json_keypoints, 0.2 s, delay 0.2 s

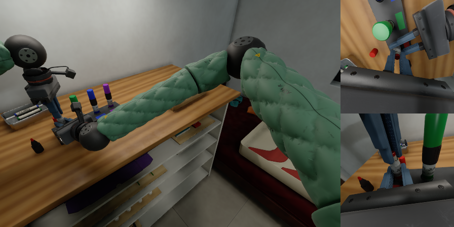R 607 399 57, 52 83 -17, 85 -53 0, 20. L 606 396 102, 0 0 -100, -97 -25 0, 13. Base. Camera 148 5 437, 80 -1 -59, -1 -100 0
{"right": {"points": [544.3, 299.3, 77.6, 590.1, 410.1, 56.9, 624.3, 388.6, 56.8]}, "left": {"points": [606.2, 395.9, 222.2, 589.9, 392.2, 102.3, 621.6, 400.4, 102.2]}, "base": [0.0, 0.0, 0.000]}

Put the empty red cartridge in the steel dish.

{"right": {"points": [544.5, 299.4, 77.4, 598.8, 404.9, 56.9, 616.1, 393.9, 56.8]}, "left": {"points": [605.4, 395.8, 232.1, 595.5, 393.7, 112.1, 614.8, 398.8, 112.1]}, "base": [-0.1, 0.0, 0.000]}
